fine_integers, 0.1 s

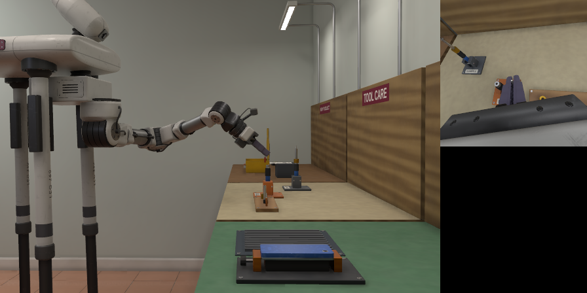R 774 221 170, 72 26 -65, 34 -94 1, 3. Camera 868 -1431 255, -16 99 -4, 99 16 -1
77397,22143,17001,-26900,-4812,-12407,253

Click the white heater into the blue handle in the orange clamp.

77343,22840,17001,-26813,-4867,-12381,3
